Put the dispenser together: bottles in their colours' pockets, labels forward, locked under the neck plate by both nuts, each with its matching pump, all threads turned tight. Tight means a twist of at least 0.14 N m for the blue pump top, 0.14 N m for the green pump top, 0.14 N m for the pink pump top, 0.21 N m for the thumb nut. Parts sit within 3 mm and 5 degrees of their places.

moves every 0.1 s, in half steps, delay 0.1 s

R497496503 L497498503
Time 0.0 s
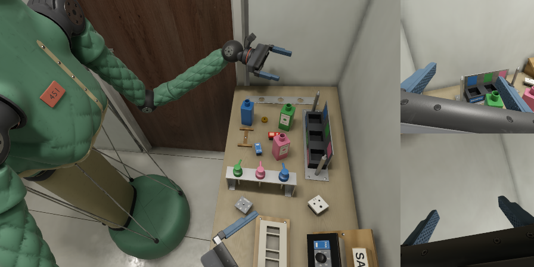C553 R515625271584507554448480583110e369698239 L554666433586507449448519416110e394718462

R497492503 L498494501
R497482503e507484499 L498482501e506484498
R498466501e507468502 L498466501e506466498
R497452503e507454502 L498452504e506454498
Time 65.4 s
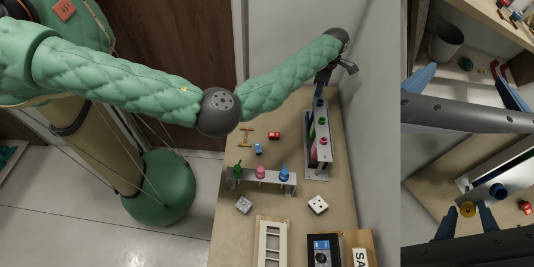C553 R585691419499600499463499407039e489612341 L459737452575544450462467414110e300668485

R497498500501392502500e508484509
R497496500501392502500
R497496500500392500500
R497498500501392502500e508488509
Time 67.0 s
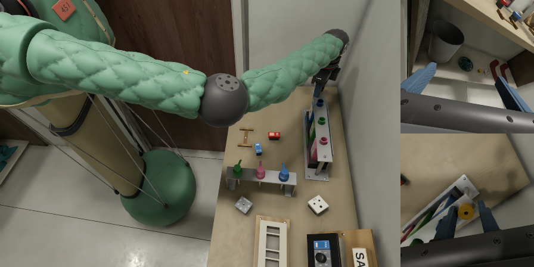C553 R585692420500600500559500581039e493601340 L459737452575544450462467414110e300668485

hold
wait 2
R496496498
hold
hold
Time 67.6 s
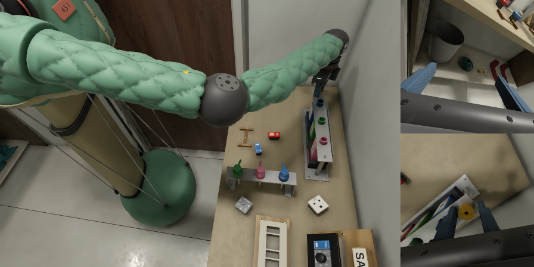C553 R585692419500600500559500581039e493601340 L459737452575544450462467414110e300668485

hold
R497496500500508500482
R497496500500520500500
R497496500500554500500
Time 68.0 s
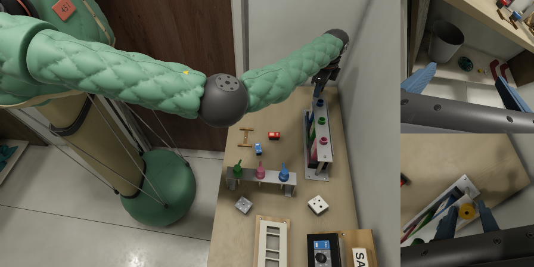C553 R585692419500600500564500577037e493602340 L459737452575544450462467414110e300668485

R499498498500586500500e499510511
R497498500500606500500
R497498500500608500500
R497498500500608500500e496514511
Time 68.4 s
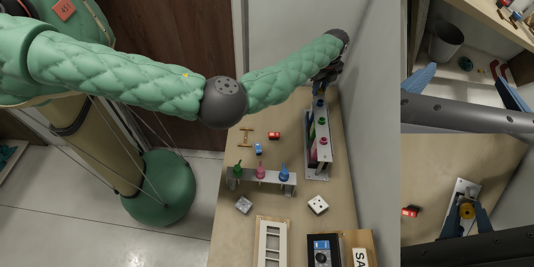C553 R585692419499600500596501529027e493603340 L459737452575544450462467414110e300668485

R497498500499606498490
R497498500500608500500
R497496500500608500500e497516513
R497496500500610500500
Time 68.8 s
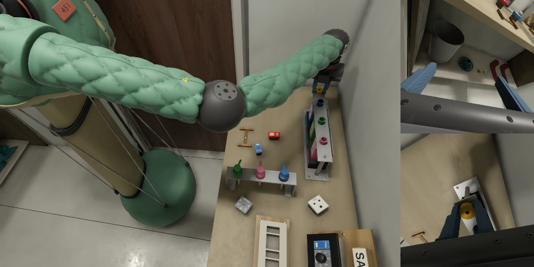C553 R585692419500600500589500454027e492606340 L459737452575544450462467414110e300668485

R497496500500608500500
R497496500500608500500e496516514
R497496500500606500500
R496496501500608500500
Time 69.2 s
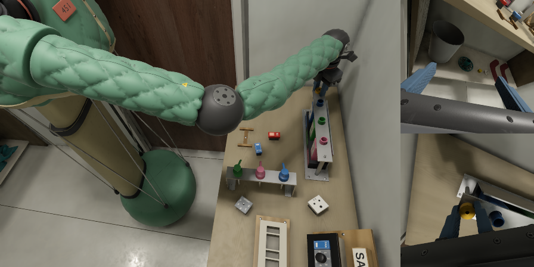C553 R585692419500600500531500405026e490609340 L459737452575544450462467414110e300668485

R496496501500608500500e496516514
R496496501500608500500
R497496500500610500500
R498496501500608500500e495518517
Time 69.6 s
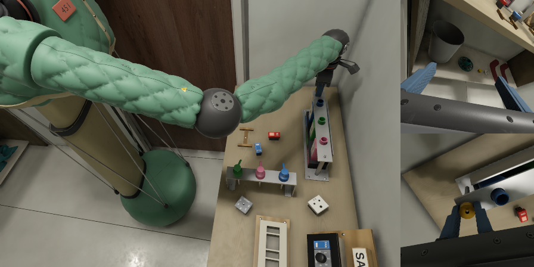C553 R585692419500600500456500410026e489612340 L459737452575544450462467414110e300668485

R498496501500608500500
R498496501500606500500
R497496500500610500500e494520518
R497496500500610500500
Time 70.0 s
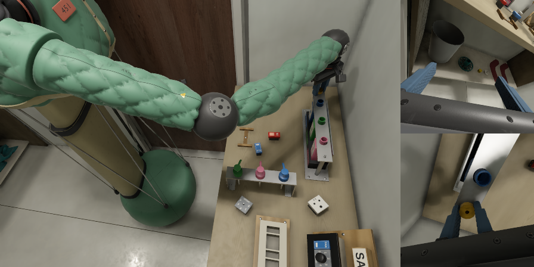C553 R585692419500600500406500466026e487616341 L459737452575544450462467414110e300668485

R497496500500608500500
R497496500500608500500e495518519
R497496500500602500500
R497496500500566500500
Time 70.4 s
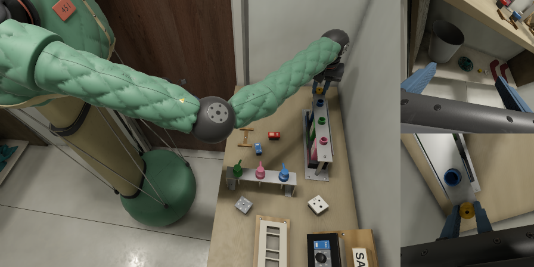C553 R585692419500600500409500542026e485620342 L459737452575544450462467414110e300668485

R497496500500526500500
hold
hold
R497496500500492500513
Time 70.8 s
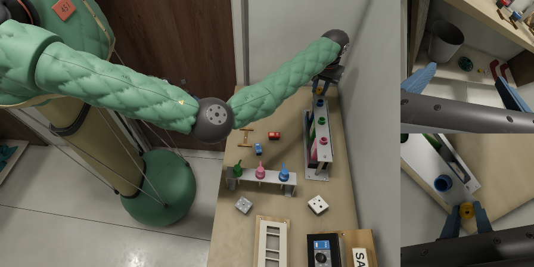C553 R585692419500600500419500559026e484622343 L459737452575544450462467414110e300668485

R497496500500478500500
R497496500500444500500
R497496500500412500500e515476503
R497496500500394500500
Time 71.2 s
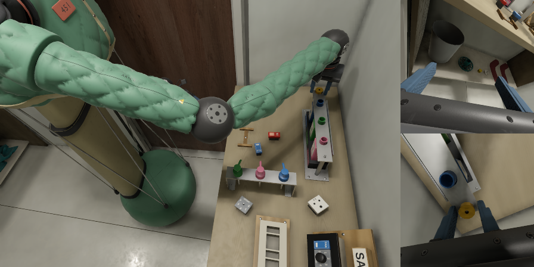C553 R585692419500600500406500535039e485621343 L459737452575544450462467414110e300668485

R500496500500394500500
R497498500500392500500e511480507
R497494500500392500500
R497496500500392500500
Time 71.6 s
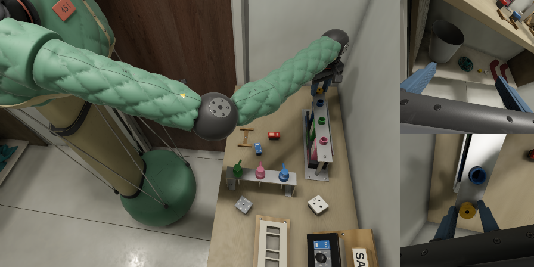C553 R585691419500600500412500452039e488615341 L459737452575544450462467414110e300668485

R497498503500392500500e511482507
R498496501500392500500
R499494498500392500500
R497496500501392502500e509480508
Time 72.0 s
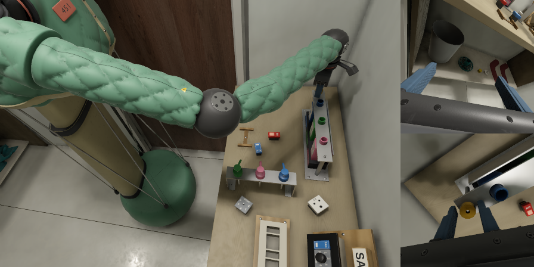C553 R585692419500600500463500407039e489612340 L459737452575544450462467414110e300668485

R497496500500392500500
R499494498500392500500
R497498500500392500500
R497496500500392500500e509486511
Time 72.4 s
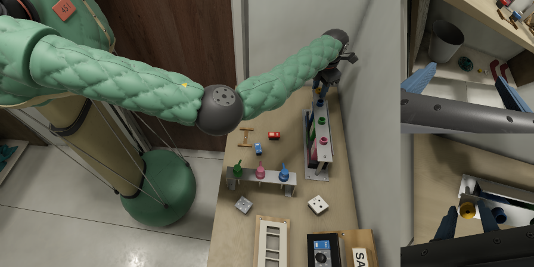C553 R585691419500600500538500407039e490609340 L459737452575544450462467414110e300668485

R497498500500392500500
R499496498500392500500
R497498500500392500500e507488512
R497496500500390500500
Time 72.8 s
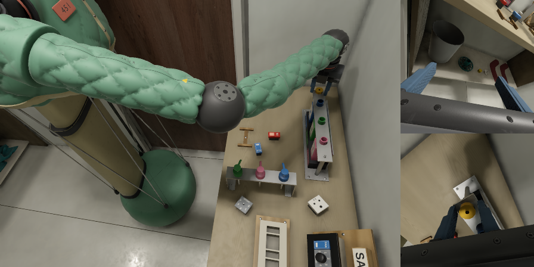C553 R585692419500600500592500461039e491606340 L459737452575544450462467414110e300668485

R497496500500394500500
R497496500500394500500e507492512
R498494501500394500500
R499496498500390500500
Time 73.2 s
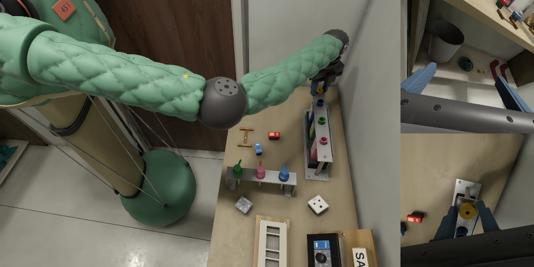C553 R585692419500600500594500535039e492603339 L459737452575544450462467414110e300668485

R497498500500398500500e506490511
R497496500500436500500
R497494500500474500500
hold
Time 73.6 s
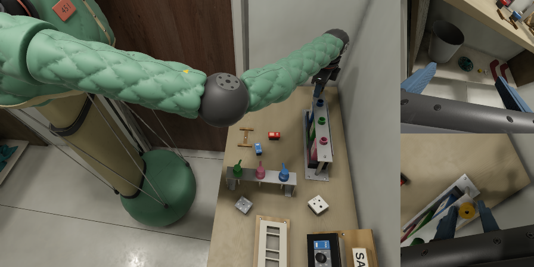C553 R585692419500600500559500581039e493601339 L459737452575544450462467414110e300668485

R497498500
hold
hold
R497496500500508500482
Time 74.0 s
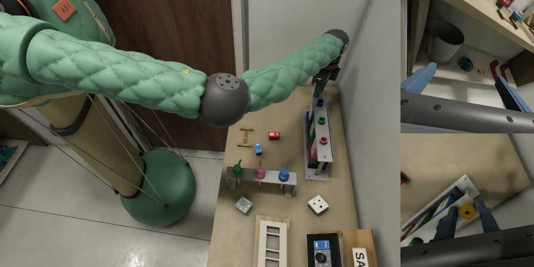C553 R585692419500600500558500581039e493601339 L459737452575544450462467414110e300668485

R497496500500522500500
R497496500500554500500
R498496501500586500500
R499496498500604500500e497512513
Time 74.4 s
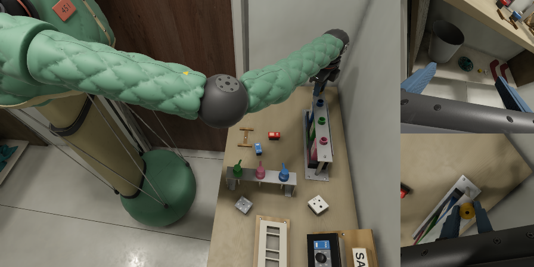C553 R585692419499600500578500563026e493602339 L459737452575544450462467414110e300668485

R497496500499608498492
R497496500499610498500
R497496500500608500500e497516513
R497496500500608500500
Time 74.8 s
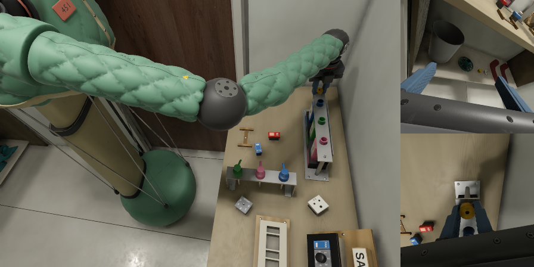C553 R585692419500600500600500491026e492604339 L459737452575544450462467414110e300668485

R497496500500608500500
R497496500500610500500e497516513
R497496500500610500500
R497496500500608500500
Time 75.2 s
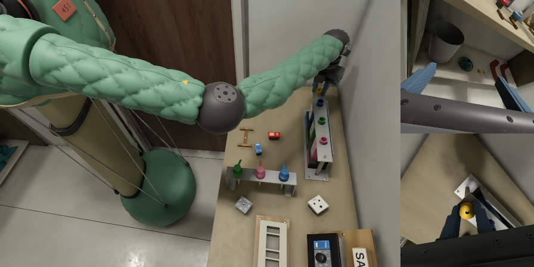C553 R585692419500600500557500418026e491608340 L459737452575544450462467414110e300668485

R497496500500608500500e496516514
R496496501500608500500
R496496501499608498500
R496496501500610500500e497516515
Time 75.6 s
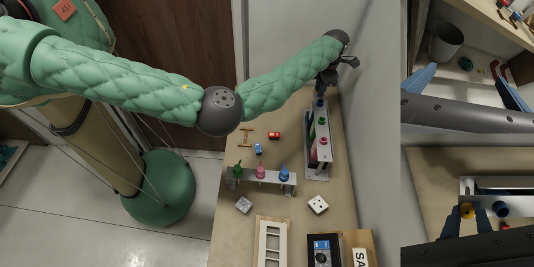C553 R585692419500600500494500400026e490610340 L459737452575544450462467414110e300668485

R496496501500610500500
R496496501500608500500
R496496501500608500500
R497496503500610500500e495518519
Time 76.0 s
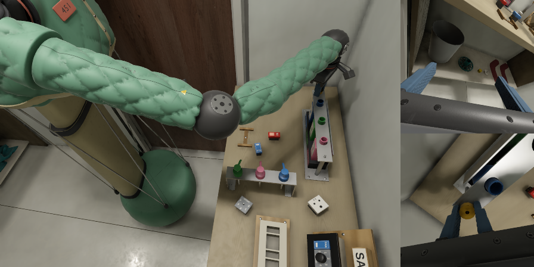C553 R585692419500600500426500433026e488614340 L459737452575544450462467414110e300668485

R497496503500610500500
R497496503500608500500
R497496503500606500500e495518519
R497496503500610500500
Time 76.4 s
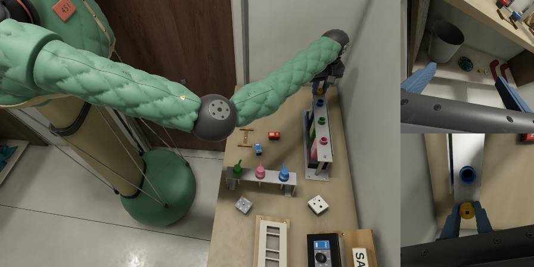C553 R585692419500600500400500505026e486618342 L459737452575544450462467414110e300668485

R497496503500600500500
R498496501500564500500
hold
R498496501500504500500
